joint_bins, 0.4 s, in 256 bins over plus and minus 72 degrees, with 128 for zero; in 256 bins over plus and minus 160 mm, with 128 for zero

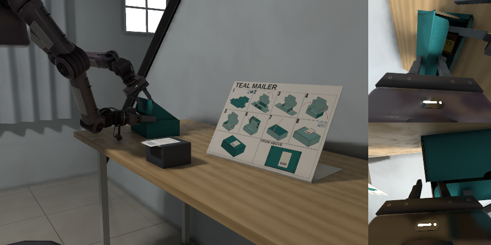R joints 36 13 -110 48 67 -35 -111, 603 -108 93, 100 -3 -8, 3 100 0, 40. L joints 45 11 -64 70 -30 -62 1, 627 -7 147, 58 1 -82, -82 -1 -58, 40. Torso joints 861. Base. Camera 8 -1479 329, 48 86 -17, 87 -49 0

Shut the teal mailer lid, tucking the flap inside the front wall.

120 146 130 157 147 135 109 93 126 129 124 128 132 129 128 92 128 128 128 128
